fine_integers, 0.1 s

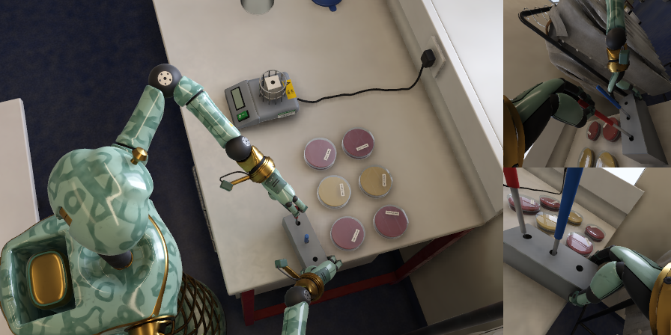R 467 -57 46, -3 34 -94, 99 13 1, 57, tips 12 5 104, 18 74 105, 4 74 105. L 430 60 192, 32 -28 -90, -48 77 -41, 0, tips 16 -39 99, 19 -51 104, 3 -50 103. Camera 239 -284 1421, 10 35 -93, 96 -27 0
46708,-5739,4602,-18948,-21536,-3464,5691,1223,467,10436,1751,7395,10534,352,7440,10541,42964,5971,19239,-8260,27371,-5444,0,1578,-3918,9861,1866,-5069,10406,287,-5029,10264

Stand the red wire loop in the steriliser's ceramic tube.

46681,-5717,4612,-18940,-21527,-3491,6418,1223,67,10436,1750,7719,10533,352,7940,10541,42487,6341,23281,-8179,27509,-5419,0,1575,-4598,9534,1760,-4657,10200,329,-4666,10122
